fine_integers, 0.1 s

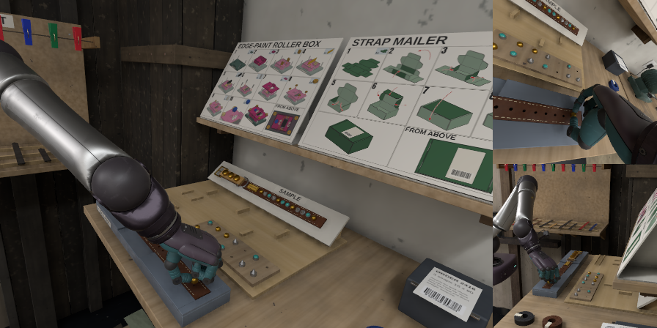R 461 -258 36, 0 0 -100, 90 -43 0, 2, tips 17 33 107, 20 56 109, 7 45 63, -10 43 56, -22 41 51. Base. Camera 207 -605 402, 69 66 -30, 71 -70 8
46149,-25806,3556,26534,16814,28,216,1750,3322,10676,2036,5616,10868,673,4461,6259,-1046,4275,5633,-2211,4141,5073,0,0,0

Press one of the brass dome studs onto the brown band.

46107,-25856,3307,26537,16817,32,56,1763,3903,10278,2048,4696,10345,671,4463,6249,-1065,4293,5627,-2178,4142,5059,2,-5,3
